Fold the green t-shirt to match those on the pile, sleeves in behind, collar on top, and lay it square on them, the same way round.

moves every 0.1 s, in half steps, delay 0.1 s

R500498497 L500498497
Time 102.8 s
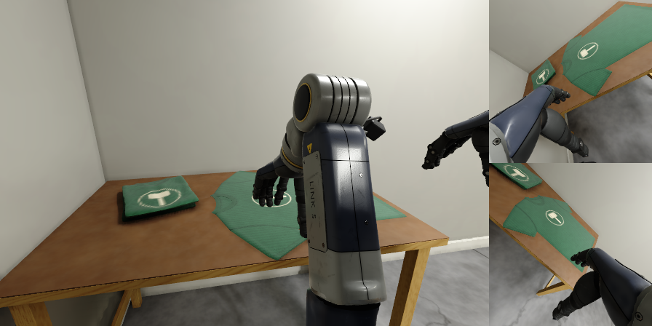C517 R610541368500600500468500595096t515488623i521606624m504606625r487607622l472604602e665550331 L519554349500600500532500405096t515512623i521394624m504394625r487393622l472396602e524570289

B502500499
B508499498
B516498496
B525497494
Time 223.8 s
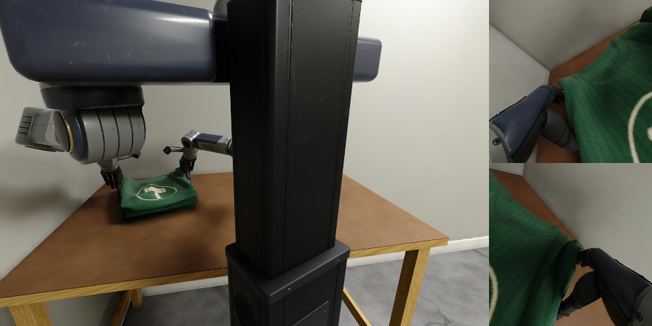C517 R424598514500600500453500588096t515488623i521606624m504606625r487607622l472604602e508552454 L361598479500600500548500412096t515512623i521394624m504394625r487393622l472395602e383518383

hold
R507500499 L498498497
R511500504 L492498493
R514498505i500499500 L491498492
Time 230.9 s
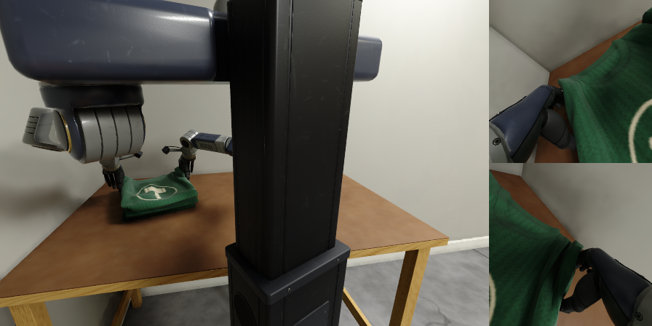C517 R422598514500600500453500588075t513502624i521592625m504592625r488592622l473590609e506551454 L362598481500600500548500412075t515498624i519408625m504408625r488407622l473407608e385518385

R500500497 Li504501501
Rt503500500
Rt504500500 Li504501500
Ri499500500 L509502498
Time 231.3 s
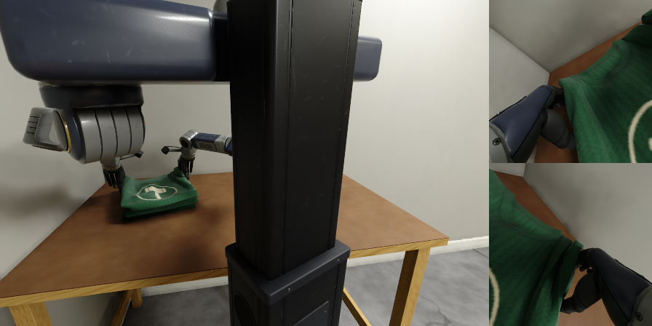C517 R422598514500600500453500588075t515501624i522592625m504592625r488592622l473590609e505551454 L362598482500600500548500412075t515498624i522408626m504408625r488407622l473407608e385518386

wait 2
Li500501500
Rt501501501 Li499501500
hold
R506500501 L499500496i498502500
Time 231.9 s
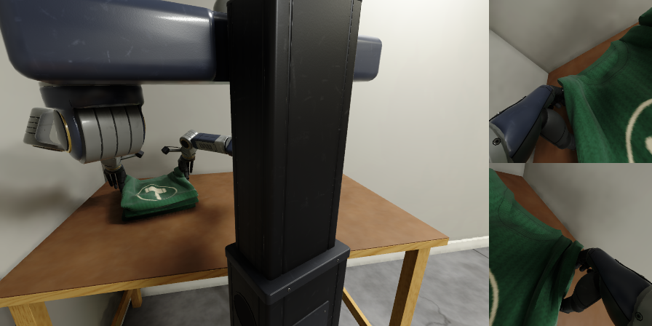C517 R422598514500600500453500588075t516502625i521592625m504592625r488592622l473590609e506551454 L363598482500600500547500412075t515498624i523408625m504408625r488407622l473407608e385518386

R508500504 L492500493
R511498504t499499500i500499500r500497500l499501500 L488498491
R512498506t499505500i500496500m500498500r500494500l499498500 L487498490
R512498506t499510500i500493501m500497500 L490498490i499500500
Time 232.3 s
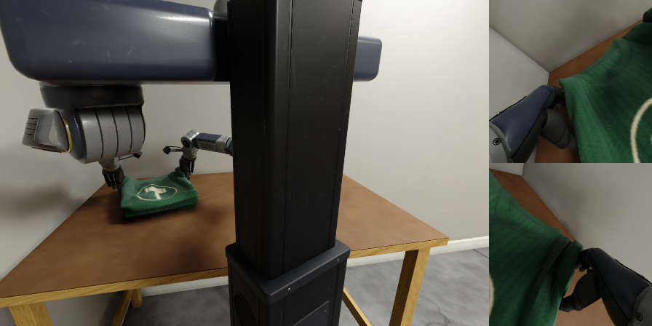C517 R424598516500600500453500588074t516502625i521591625m504592625r488589622l472589609e507551455 L360599481500600500547500412074t515498624i521410625m504408625r488407622l473407608e385519385

R514498505t500514500i500492501m500496500 L490496490i500499500
R515498503t500509500i500494500m500496500r500497500l500498500 L490496490
R515498503t500503500m500496500r500495500l500496500 L489496489
R514496505t499500499i500496499m500494499r500493500l500493500 L490496490
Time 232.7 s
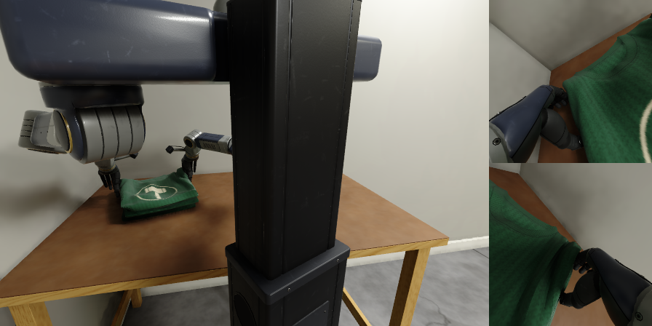C517 R427598517500600500453500588055t516515625i521583626m504587625r488584622l472585609e509552455 L357598479500600500548500412074t515498624i521409625m504408625r488407622l473407608e384519383

R512494503i500497500m500495500r500493500l500493500e509494508 L490496490
R514492502i500497500m500496500r500494500 L489492489e499496498
R515488503t500488500i500510500m500508500r500512500l500512499 L487488487
R515486503i500512500m500510500r500514500l500514499 L489484489
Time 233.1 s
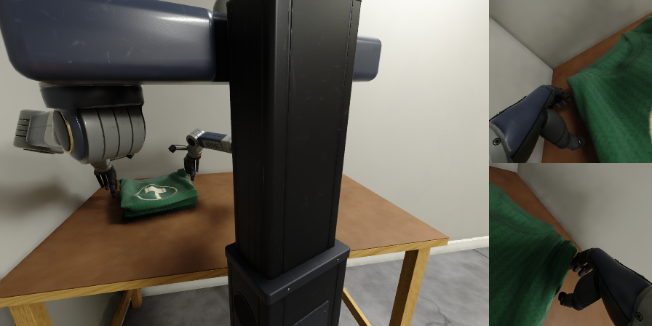C517 R429597518500600500453500588055t515512624i521582626m504583625r488580622l472582610e512552456 L354597477500600500547500412074t515498624i521409625m504408625r488407622l473407608e382518381

R515482503t500490500 L491480489
R513476500l501503499 L494476489
R510474500 L497474490
R508470497r500501500 L500470490
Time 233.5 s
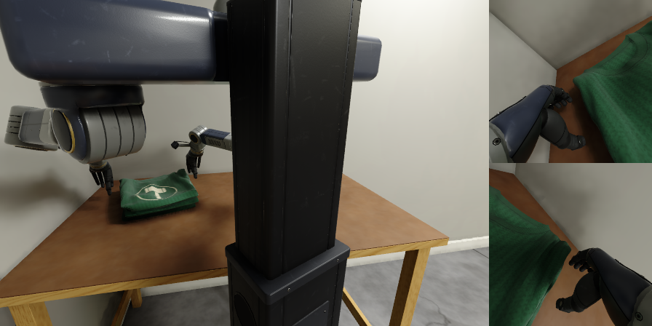C517 R432592519500600500453500588074t515502624i521592625m504592625r488592622l473593608e514551457 L352593475500600500548500412074t515498624i521409625m504408625r488407622l473407608e380516379

R508466494 L503466490
R508462494 L503462490
R507460492 L504458492
R504470492 L504468492
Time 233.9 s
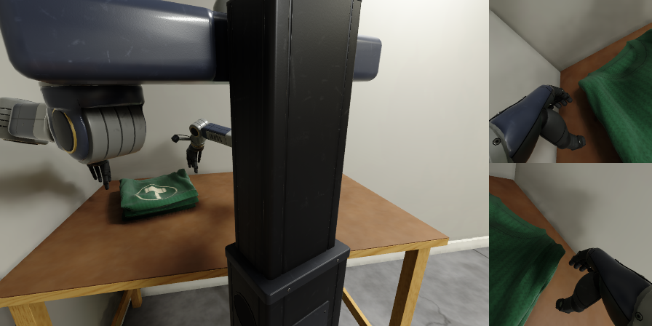C517 R433585518500600500453500588075t515502624i521592625m504592625r488592622l473594608e515550458 L352585474500600500547500412074t515498624i521409625m504408625r488407622l473407608e379511376

R503486495 Le500488500
hold
hold
R502496499t500499500i500501500m500501500r500501500l500501500 L503496498t500501500i500499500m500499500
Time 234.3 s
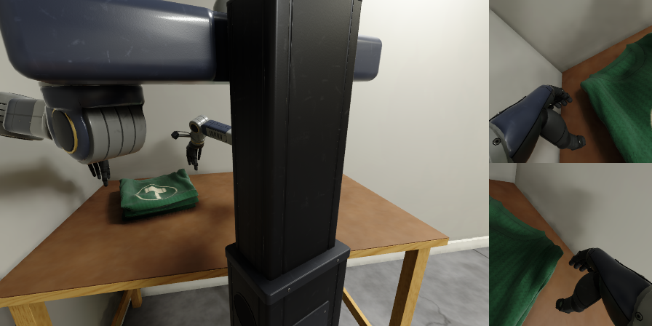C517 R433583517500600500453500588075t515502624i521592625m504592625r488592622l473594608e515550458 L352583473500600500548500412074t515498624i521409625m504408625r488407622l473407608e378509375

R505484493t500498500i500502500m500502500r500502500l500502499 L507482492501500502500t500502500i500498500m500498500r500499500l500498499
R507470487503500500500t500496500i500504500m500504500r500504500l500503499 L509468485t500504500i500496500m500496500r500497500l500496498
R511464481m500503500 L512464483503500500500t500503500
R512466480501500502500t500497500i500503500m500503500r500503500l499504498 L514466482503500500500t500503500i500496500m500497500r500496500l499495498e495470481
